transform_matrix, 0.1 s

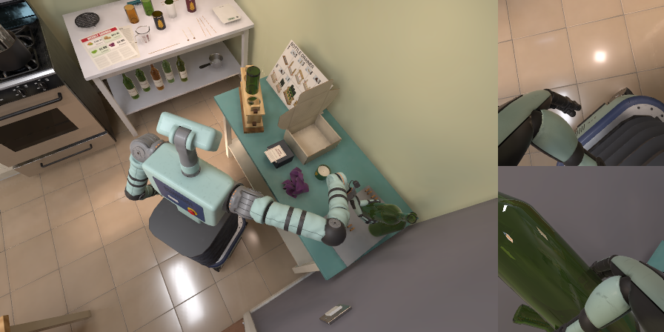R 329 -701 1080, 37 -93 0, -86 -34 -37, 68, tips 12 -5 105, 17 77 105, 3 76 105. L 33 267 469, 15 -77 -62, -1 -63 78, 81, tips 13 10 103, 18 -89 104, 3 -90 105. Base. Camera -186 -341 2036, 39 19 -90, 51 -86 4
right matrix: -0.341 -0.865 0.370 0.329 -0.135 -0.344 -0.929 -0.701 0.930 -0.366 0.000 1.080; gripper: 0.068; thumb: 0.012 -0.005 0.105; index: 0.017 0.077 0.105; middle: 0.003 0.076 0.105
left matrix: 0.989 -0.011 0.147 0.033 0.107 -0.627 -0.771 0.267 0.101 0.779 -0.619 0.469; gripper: 0.081; thumb: 0.013 0.010 0.103; index: 0.018 -0.089 0.104; middle: 0.003 -0.090 0.105
base: 0.000 0.000 0.000

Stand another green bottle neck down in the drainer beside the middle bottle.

right matrix: -0.474 -0.784 0.402 0.342 -0.208 -0.344 -0.916 -0.670 0.856 -0.517 0.000 1.130; gripper: 0.054; thumb: 0.015 0.030 0.105; index: 0.017 0.047 0.101; middle: 0.003 0.061 0.103
left matrix: 0.989 -0.011 0.147 0.032 0.107 -0.626 -0.772 0.267 0.101 0.780 -0.618 0.468; middle: 0.003 -0.089 0.105
